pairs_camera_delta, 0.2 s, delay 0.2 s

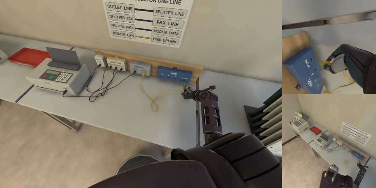R 283 -44 746, -42 -68 60, 11 62 78, 1, tips 13 29 104, 13 47 105, 6 38 53, -8 35 48, -18 35 43. Base. Head -19 55. Camera 655, 0 -57 -82

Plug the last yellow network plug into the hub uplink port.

position x=+4 y=-13 z=+17 rotation rx=-0.4 ry=-3.0 rz=+4.5 grip=-1 thumb thumb_x=+1 thumb_y=+7 thumb_z=-2 index index_x=+1 index_y=-7 index_z=-3 middle middle_x=+0 middle_y=-1 middle_z=+1 ring ring_x=+0 ring_y=+0 ring_z=+0 little little_x=+0 little_y=+0 little_z=+0 | base forward=+0 left=+0 turn_left=+0.0
